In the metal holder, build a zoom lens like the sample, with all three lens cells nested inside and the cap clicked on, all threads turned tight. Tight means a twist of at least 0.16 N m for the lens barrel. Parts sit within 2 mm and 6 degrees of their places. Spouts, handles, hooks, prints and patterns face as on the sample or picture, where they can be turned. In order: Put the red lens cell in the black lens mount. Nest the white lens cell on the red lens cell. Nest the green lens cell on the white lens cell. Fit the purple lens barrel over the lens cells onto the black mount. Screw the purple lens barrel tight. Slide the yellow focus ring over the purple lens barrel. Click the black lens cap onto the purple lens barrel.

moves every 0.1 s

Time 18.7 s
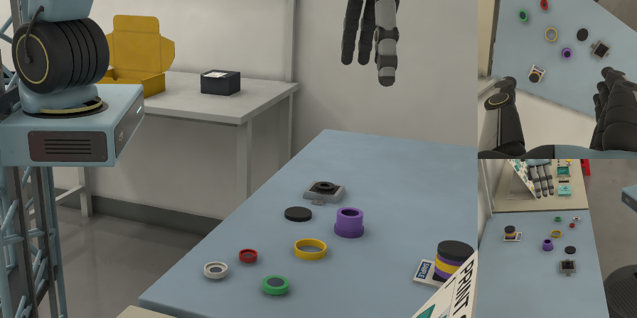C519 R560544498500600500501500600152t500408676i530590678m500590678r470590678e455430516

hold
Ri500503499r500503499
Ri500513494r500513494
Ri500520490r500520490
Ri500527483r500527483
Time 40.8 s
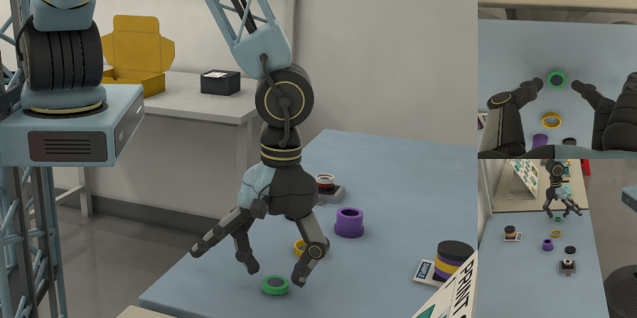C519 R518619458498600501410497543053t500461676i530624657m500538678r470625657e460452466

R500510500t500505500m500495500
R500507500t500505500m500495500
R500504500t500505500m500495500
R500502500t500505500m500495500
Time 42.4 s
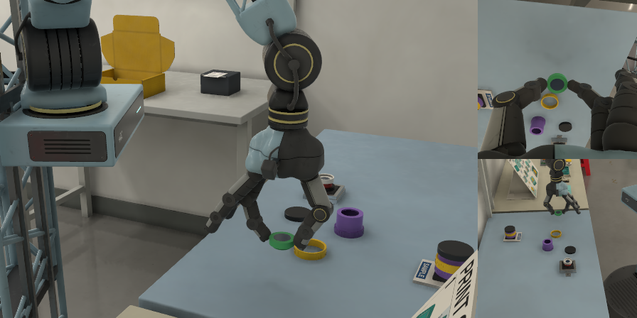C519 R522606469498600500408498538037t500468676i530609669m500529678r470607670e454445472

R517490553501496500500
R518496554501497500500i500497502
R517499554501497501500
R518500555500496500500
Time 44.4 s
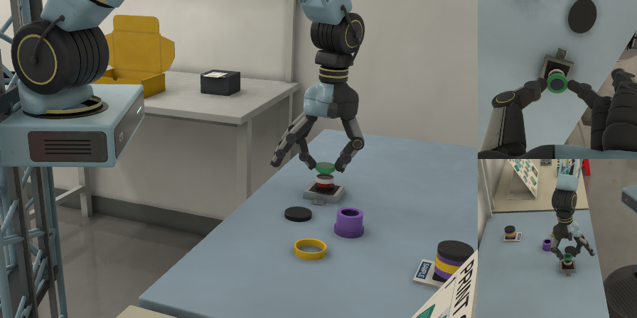C519 R552608556497600500402497518037t500468676i530605671m500529678r470605670e495452509

hold
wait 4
R500503500
R500505500
R500506500
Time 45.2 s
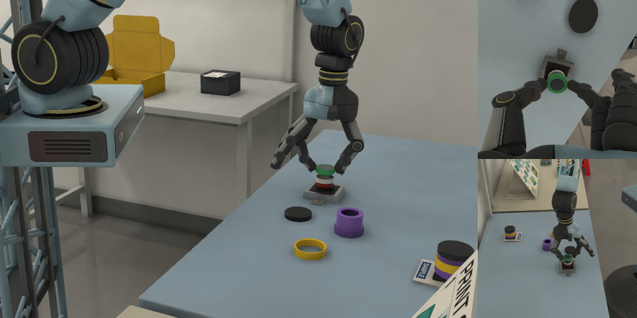C519 R552610556497600500402497518037t500468676i530605671m500529678r470605670e496452509

R500504500
R500504500
R500505500
R500505500
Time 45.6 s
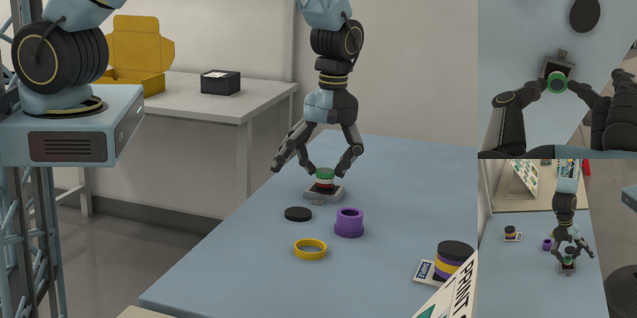C519 R552612556497600500402497518037t500468676i530605671m500529678r470605670e497453509

R500504500t500503499m500496499
Rt500501500m500499500
Rt500499500m500501500
hold
Rt500499500m500501500
Rt500498500
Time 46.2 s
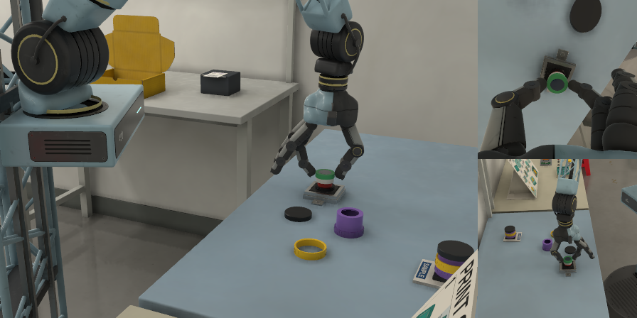C519 R552613556497600500402497518040t500467676i530605671m500531678r470605670e498454510

Rt500496500m500503500
Rt500493500i500506496m500506500r500506496
R500499500i500513491m500506500r500512492
Ri500515490r500512492
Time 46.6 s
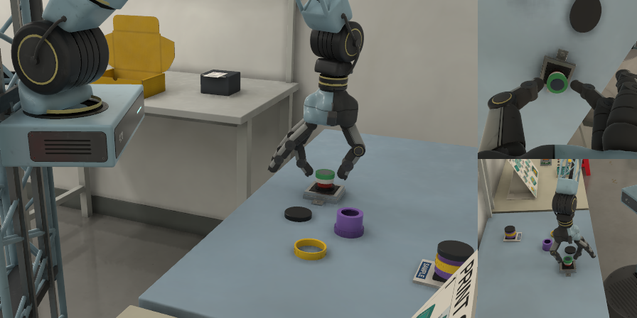C519 R552612556497600500402497518052t500461676i530614666m500537678r470613665e498454510

Rt500500499i500512491m500500499r500510493
R500494498500498499500t500497500i500507494m500503500r500508494
R500485496500497499500t500495500i500504496m500505500r500506495
R501481483500495499500
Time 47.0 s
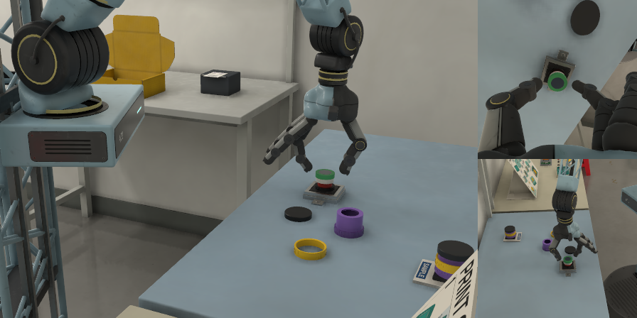C519 R552608555498600500401498515058t500458676i530623658m500540678r470623658e495452509

R504484467500494500500r500502498
R506491453500494500500i500501499
R507495449500494499500
R507498448500494499500
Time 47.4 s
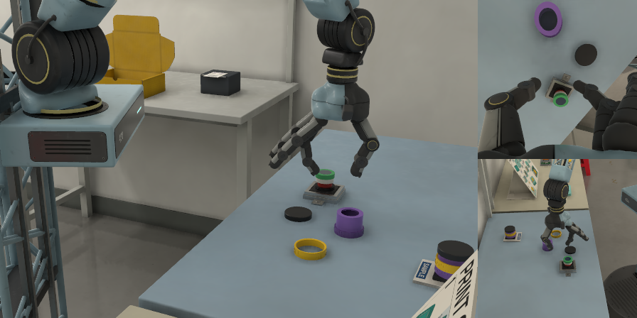C519 R554605536499600500400499506062t500456676i530624657m500541678r470624657e488450498

R507501447500494499500
R507504449500494499500
R506507454500494499500
R504510465500494499500
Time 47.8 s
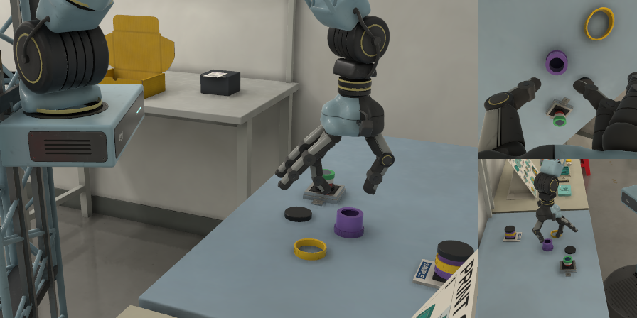C519 R556607515500600501400500497062t500456676i530624657m500541678r470624657e484453486

R502512478499495499500
R501509490499496500500
R501504497
hold
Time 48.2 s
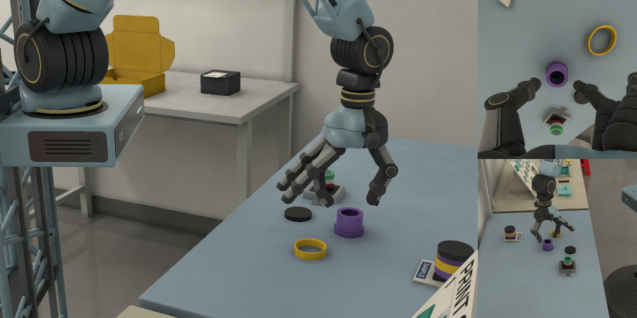C519 R557610511500600500400500492062t500456676i530624657m500541678r470624657e485456482

hold
hold
hold
hold
R500505499
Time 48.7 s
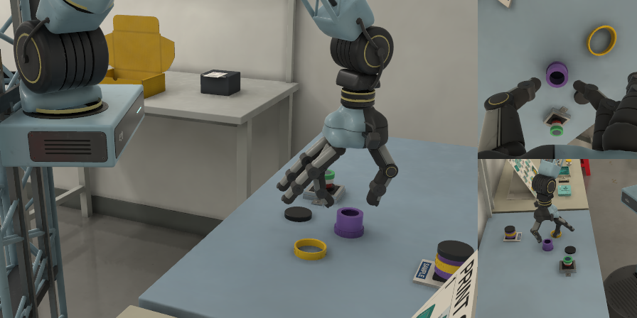C519 R557610511500600500400500492062t500456676i530624657m500541678r470624657e485455482

R500510498
R500514498
R500514500t500502500m500498500
R500512501t500505500m500495500
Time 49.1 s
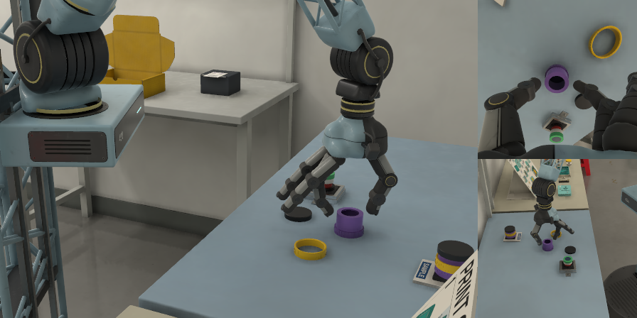C519 R557615510500600500400500492061t500456676i530624657m500541678r470624657e488458481

R500510500500500499500
R500507500t500505500m500495500
R500503500t500505500m500495500
R500501500t500505500m500495500
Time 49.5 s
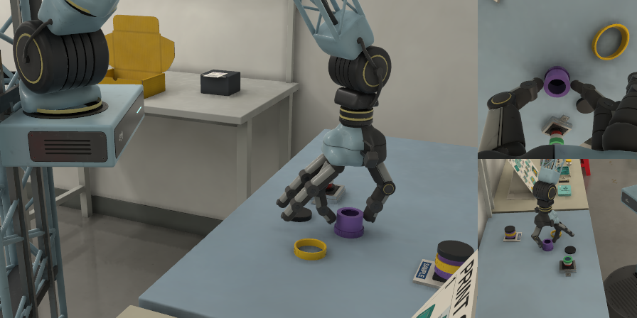C519 R557618510500600500400500492050t500462676i530624657m500535678r470624657e490460481

Rt500505500m500495500
R500500500t500501500m500499500
Rt500505499i500498502m500491498r500498502
Rt500511497i500495504m500482495r500494505
Rt500515496i500493506m500477493r500493506
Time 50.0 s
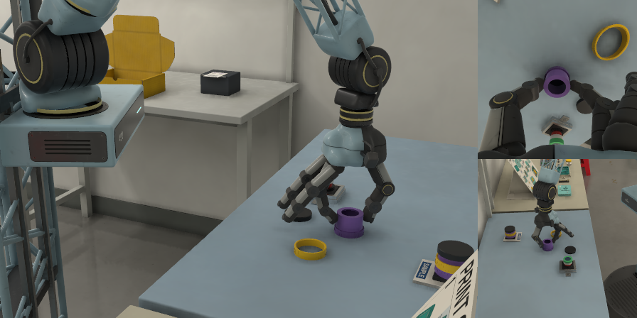C519 R557618510500600500400500492044t500464676i530621660m500532678r470621660e490460481

R500498500500499500500i500492506r500492506
R500491500500497500500t500516496i500492506m500477493r500492506
R500481502500495500500i500492506r500492506
R499470507500493500500t500515496i500492505r500492505
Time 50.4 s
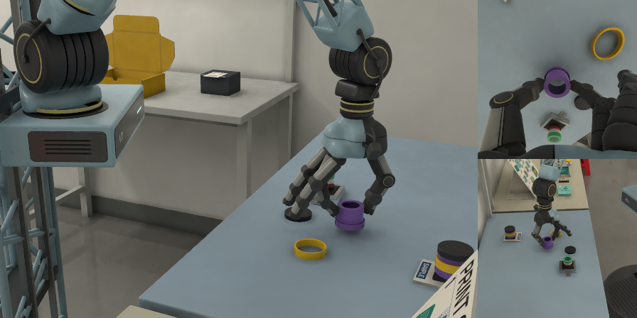C519 R557613511500600500401500487043t500465676i530612667m500532678r470611667e487458481

R498464513500492500500i500492505r500492505
R496465525500491500500i500492505r500492505e483486504
R495471537500491500500i500492505r500492505e490492502
R494481545500491501500i500492504r500492504
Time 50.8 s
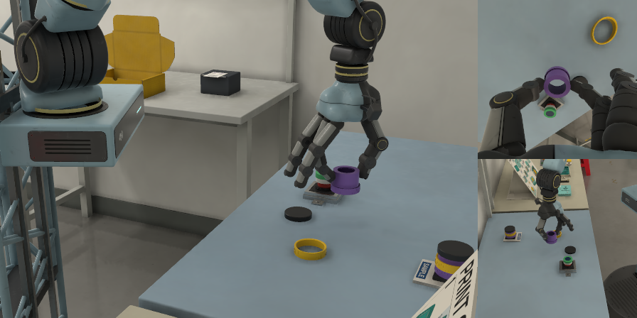C519 R555599523501600500403501474043t500465676i530602673m500532678r470602673e480452483

R493490549500491501500i500492504r500494503
R493497551500491500500i500494503r500495502
R494500550501491500500
R494503546501491500500
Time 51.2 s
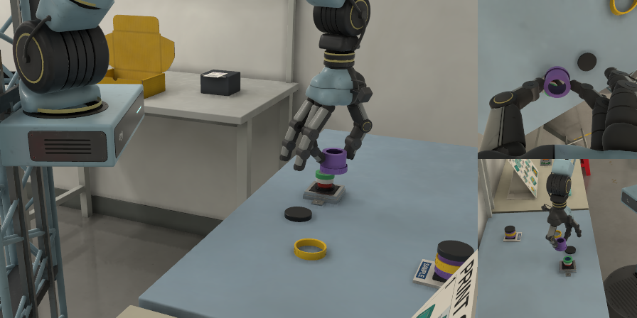C519 R553598541501600500407500463043t500465676i530595676m500532678r470596676e485451490

R495505541501491500500
R495506531500492500500
R497506521500493500500
R498506511501495500500
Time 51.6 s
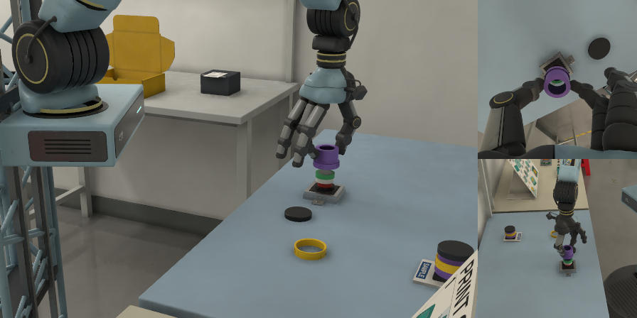C519 R552600555501600499412500453043t500465676i530595676m500532678r470595676e491453496

R500505504
R500503501
R500501501500500500500
hold
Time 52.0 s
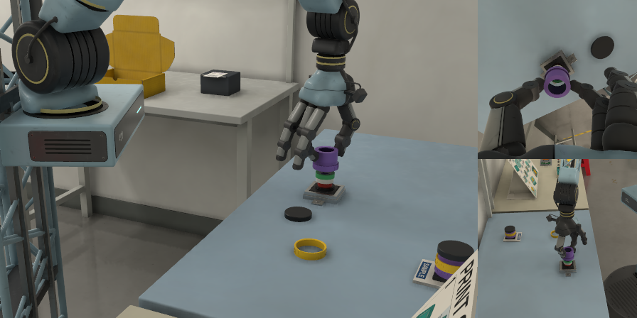C519 R551602556501600500413501451043t500465676i530595676m500532678r470595676e492454496

hold
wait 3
R500502499
R500505498
R500506499
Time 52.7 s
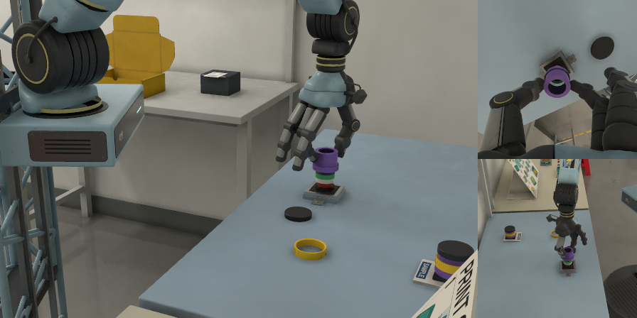C519 R552603556501600500413501451043t500465676i530595676m500532678r470595676e493454496

R500506500
R500506500
R500508499
R500510499
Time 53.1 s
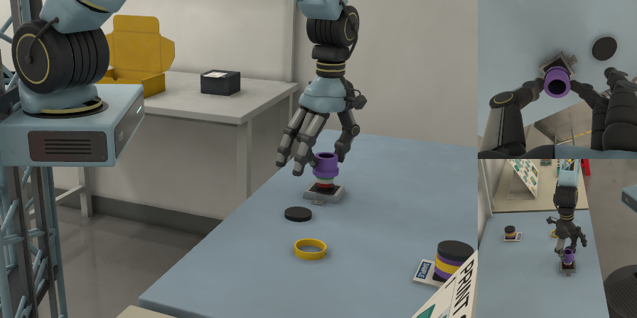C519 R552606556501600500413501451043t500465676i530595676m500532678r470595676e495456496

R500512500
R500512500
R500511500
R500508500
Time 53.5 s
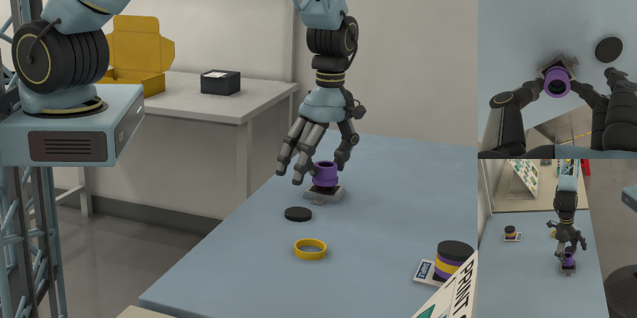C519 R552611556500600500413501451043t500465676i530595676m500532678r470595676e498458497

R500506500
R500504500
R500503500
R500503500
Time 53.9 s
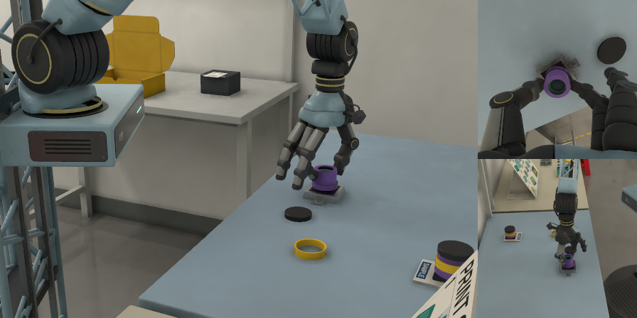C519 R552613556501600500413501451043t500465676i530595676m500532678r470595676e499459497

R500503500
hold
hold
R500503500500513500500
R500503500500528501500
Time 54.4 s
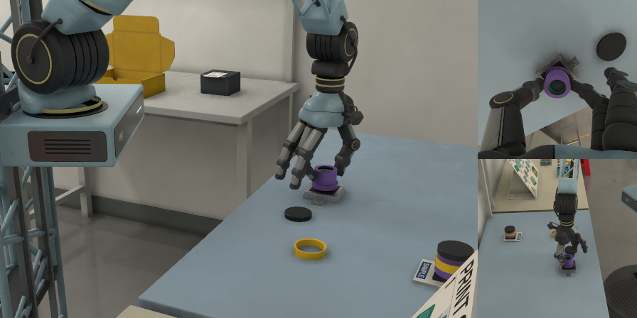C519 R552613556501600500408501462043t500465676i530595676m500532678r470595676e499459498

R500503500500541501500
R500503500500548500500
R500503500500552500500
R500503499500552500500
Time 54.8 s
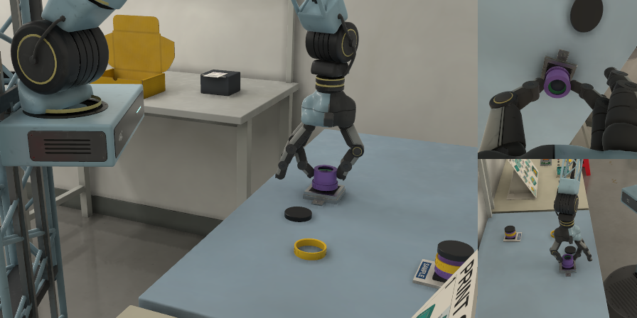C519 R552613556500600500404500529043t500466675i530595676m500532678r470595676e498454508

R500503499500553501500
R500503499500554501500
R500503499500554500500
R500503499500554500500
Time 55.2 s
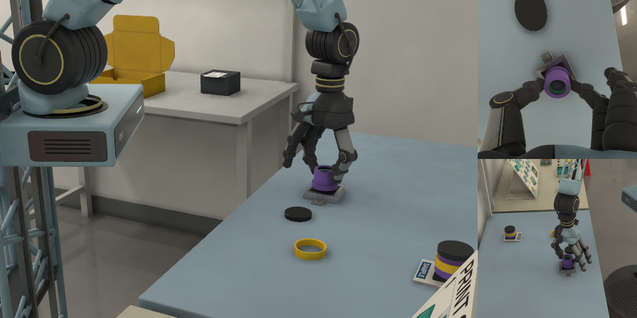C519 R552613556501600500452500588043t500466675i530595676m500532678r470595676e496450519

R500503499500555501500
R500503499500556501500
R500503498500557500500
R500503499500558500500
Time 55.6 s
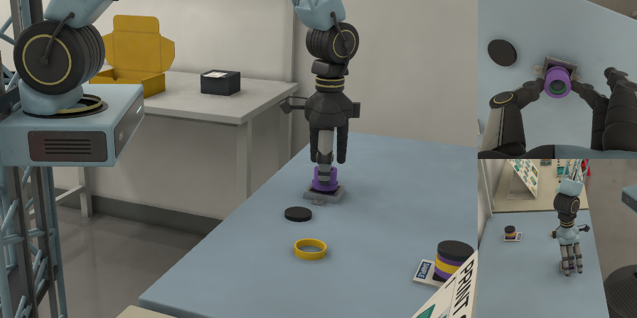C519 R552613556501600500530500595043t500466675i530595676m500533678r470595676e494447530

R500503498500558500500
R500503498500557501500
R500503498500557501500
R500503498500557500500
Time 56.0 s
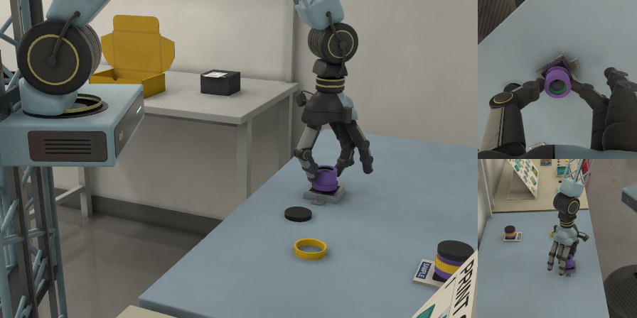C519 R552613556500600500591500542043t500466675i530595676m500533678r470595676e492446541

R500503498500557500500
R500503498500558500500
R500504498500558500500
R500503498500557500500
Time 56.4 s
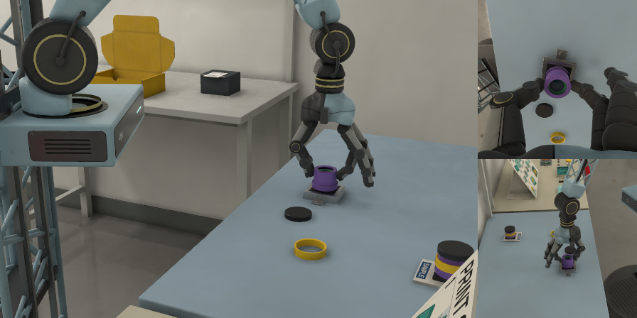C519 R552613556501600500596500471043t500466675i530595676m500532678r470595676e490446552

R500503497500557501500
R500504497500557501500
R499504497499557500500
R499503498499557500500
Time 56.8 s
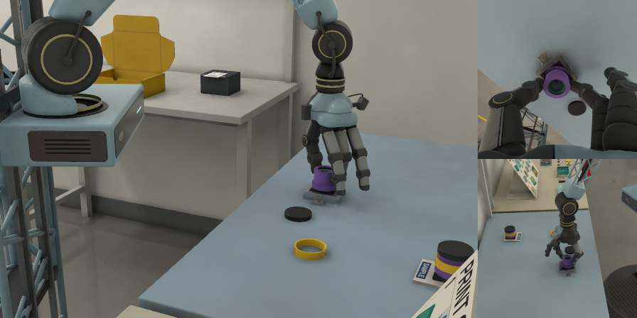C519 R552613556500600500535500406043t500465675i530595676m500531677r470595676e489447563

R499504498500557500500
R499504498500556500500
R499503498500555500500
R500504498499555500500
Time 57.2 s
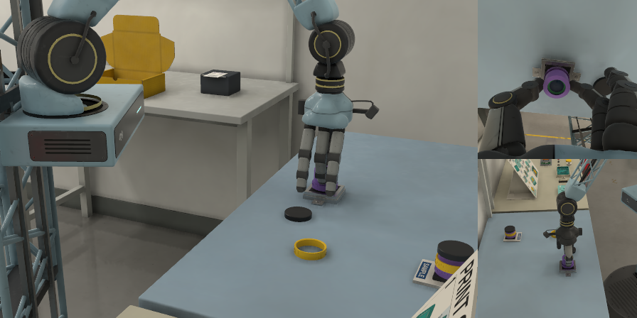C519 R552613556500600501466501406043t500464675i530595676m500531677r470595676e487450574

R500504498499554500500
R500503498500553500500
R500503498500553500500
R501504498500553500500
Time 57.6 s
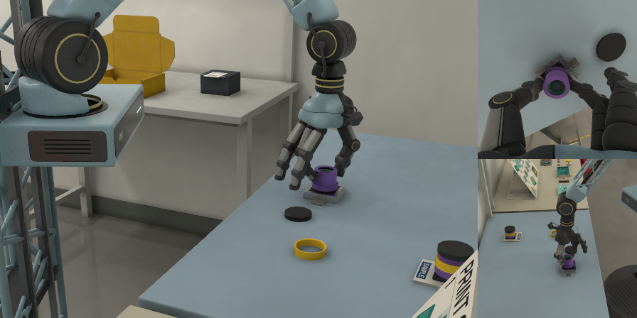C519 R551613556500600500406501465043t500464675i530595676m500531677r470595676e485454585

R501504498500552500500
R501503497500546500500
R500503497500538500500t500513497m500482495r500499500
R500503497499524500500t500505499m500492498
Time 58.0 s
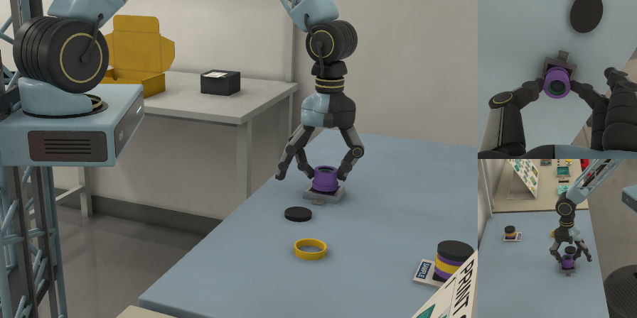C519 R552613556501600501403500525043t500465675i530595676m500532677r470595676e484459595

R500502497499511500500t500499500m500499500r500501500
Rm500499500r500501500
Rt500499500m500499500
Rt500499500m500499500
Rt500497500m500501500
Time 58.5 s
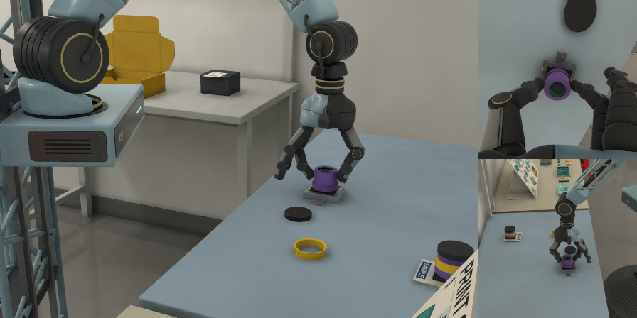C519 R552614556500600500405501530047t500463675i530595676m500534678r470596676e484460597

R501500500t500493500i500507497m500506500r500507497
Ri500517491m500508500r500516491
R500500500t500496500i500519489r500519489
R499500500500499500500i500516489m500503500r500516489
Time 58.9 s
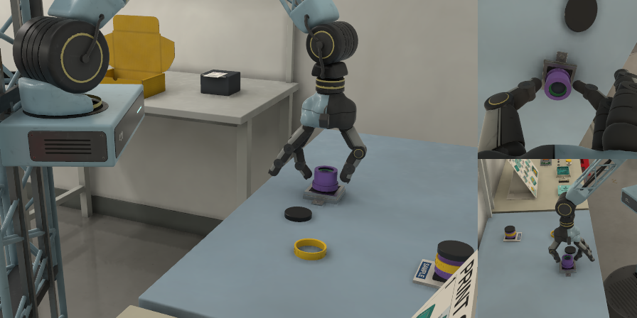C519 R552614556501600500405501530060t500457675i530612667m500541678r470613667e484460597

R500500500500489500500i500513490r500513490
R500500500500476500500i500510492r500509492
R500499499500463500500i500507494r500506495
R500499500500454501500
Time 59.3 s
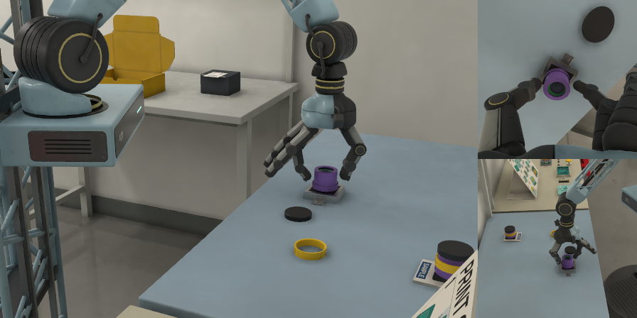C519 R552614555501600500401500490060t500457675i530623658m500541678r470623658e485457592

R500499500500450501500r500502499
R500500500500449500500i500501499
R500499500500448500500
R500499500500447500500
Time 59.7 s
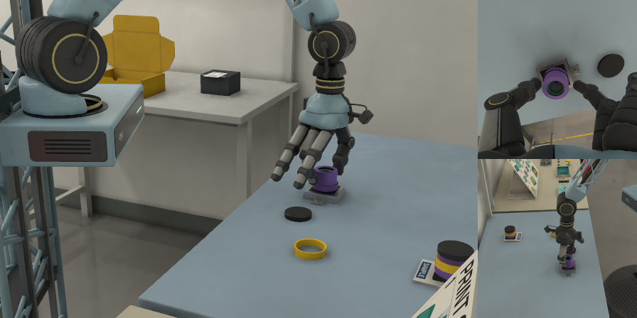C519 R552613556500600500435500424060t500457675i530624657m500541678r470625657e486452581

R500499501500446500500
R500500500500446500500
R500499500500446500500
R500500500500446500500
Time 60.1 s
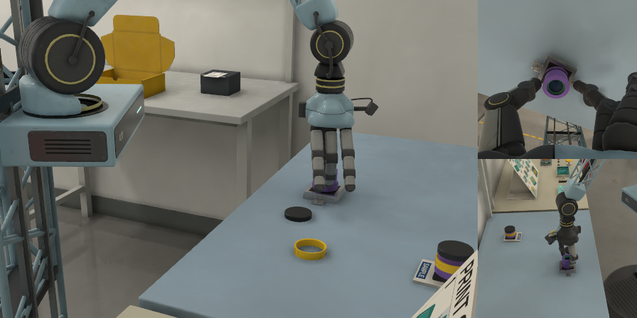C519 R552613556501600500509500400060t500457675i530624657m500541678r470625657e488449569

R499500500500447501500
R500499500500447500500
R500499500500446500500
R499499500500446500500
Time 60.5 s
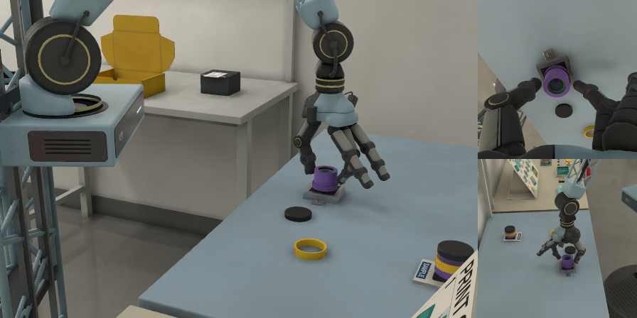C519 R552613556501600499577499436060t500457675i530624657m500541678r470625657e489447559

R500500500500446501500
R500500500500447500500
R500499500500447500500
R500499500500447500500
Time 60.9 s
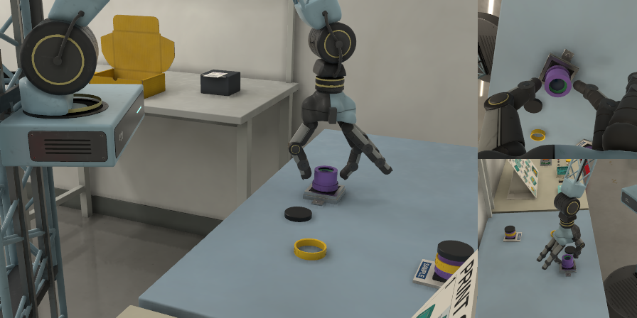C519 R552613556501600499600499510060t500457675i530624657m500541678r470625657e491446549

R500499500500446500500
R500500500500446501500
R500499500500446501500
R500500500500447500500
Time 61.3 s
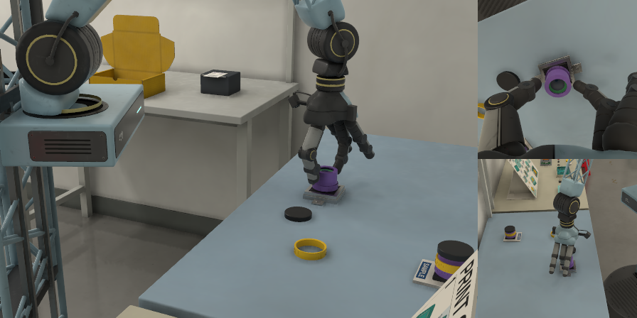C519 R552613556500600499562500578060t500457675i530624657m500541678r470625657e493446538

R500500500501447500500
R499500500501446500500
R500500500500446500500
R500500500500447500500
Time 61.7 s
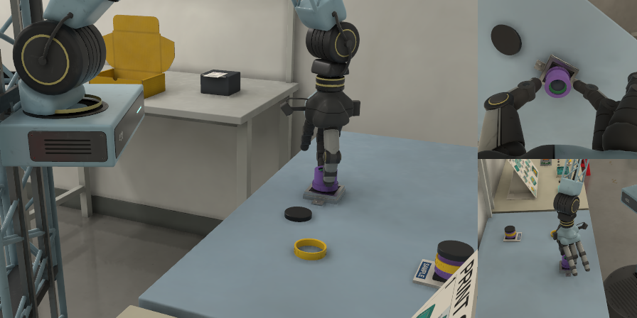C519 R552613556500600500488500599061t500457675i530624657m500541678r470625657e494448527

R500499500500447500500t500503500m500497500
R500499499500446500500t500504500m500495500
R500500500500452500500t500504500
R500500501500461500500t500504500m500495500
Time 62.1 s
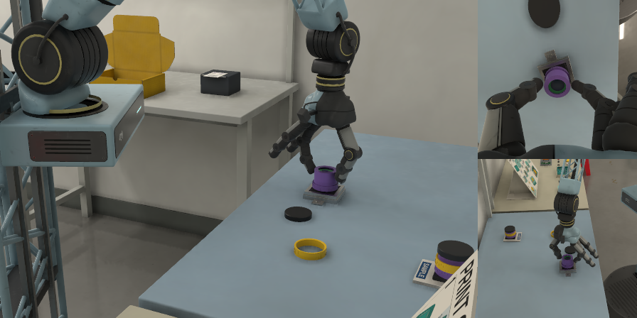C519 R552613556500600500425500566053t500460675i530624657m500537678r470625657e496450516

R500500500500474500500t500504500m500495500
Rt500504500m500495500
R500500500t500504500m500495500
Rt500500501m500499500
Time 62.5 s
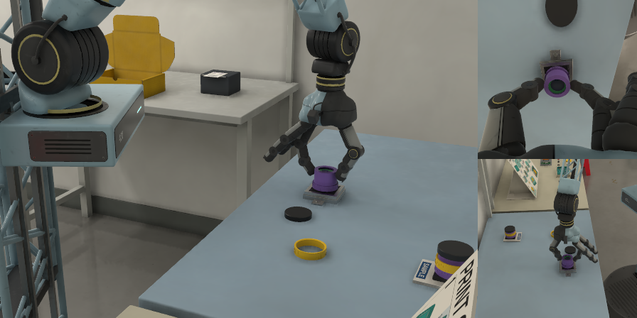C519 R552613556500600500415500553047t500463676i530624657m500534678r470625657e496452513

Rt500505499i500497503m500490498r500498502
R500500500500504500500t500511497i500494505m500482495r500494505
R500500500500515500500t500514496i500493506m500478493r500491507
R500501500500529500500i500492506r500492506
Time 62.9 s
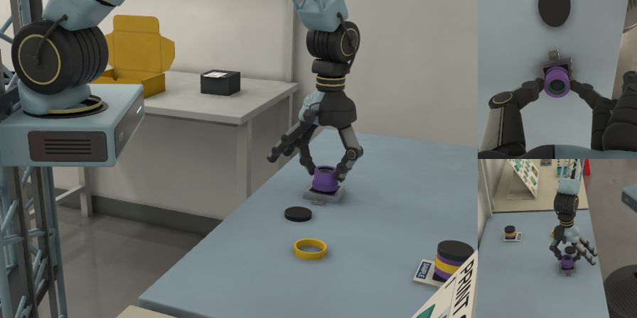C519 R552613556500600500424500565043t500465675i530619662m500532678r470617663e496451514

R500500500500543500500t500515496i500492506m500478493r500492506
R500500500500551500500i500492506r500492505
R501500500500554500500i500492505r500492505
R500501500500554500500t500514497i500492505r500492505
